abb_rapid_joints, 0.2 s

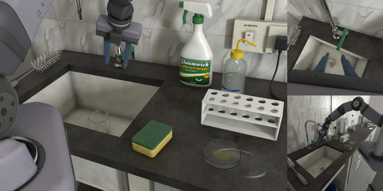R joints -52 48 77 27 40 -26, 361 520 937, -5 42 -91, 85 -46 -26, 51. Torso joints 844. Camera 172 -354 1346, 26 81 -53, 94 -34 -6
MoveAbsJ [-52.2,48.5,76.5,27.2,40.0,-25.8], vmax, fine, tool0;
g_MoveTo 51.1;
Set_torso [844.4];

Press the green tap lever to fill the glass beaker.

MoveAbsJ [-52.3,49.4,75.1,26.9,40.4,-25.3], vmax, fine, tool0;
